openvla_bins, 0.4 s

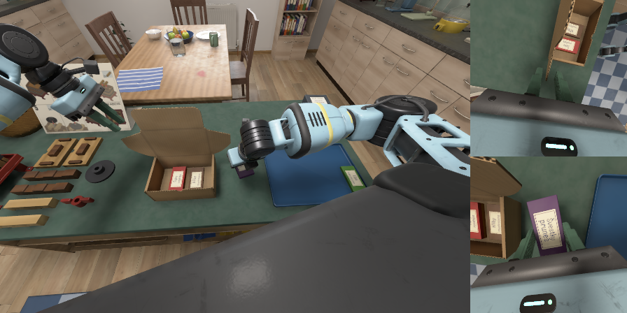R 23 21 556, -13 29 95, 94 -28 21, 54. L -351 -98 466, 35 51 79, 7 82 -57, 25. Base. Head -19 54. Camera 577, 0 -59 -81

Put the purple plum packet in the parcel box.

56 134 117 128 147 155 104 128 128 128 128 128 128 58 128 128 128 128 128
